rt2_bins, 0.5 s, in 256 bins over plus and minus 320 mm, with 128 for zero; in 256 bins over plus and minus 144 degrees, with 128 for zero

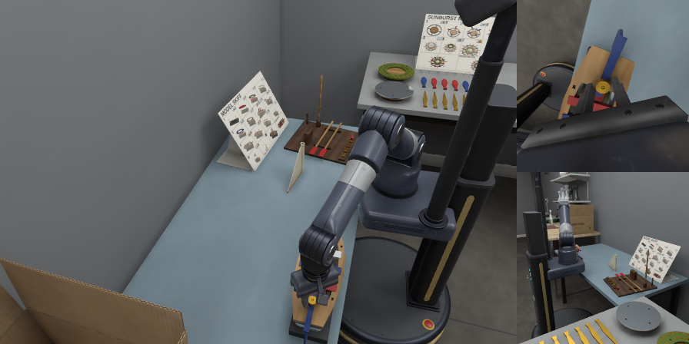R 275 554 891, 0 0 -100, 81 58 0, 34. Base. Camera 234 1110 1788, 23 -74 -64, -97 -26 -4

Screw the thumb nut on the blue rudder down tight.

0 128 128 128 128 128 181 177 128 128 128
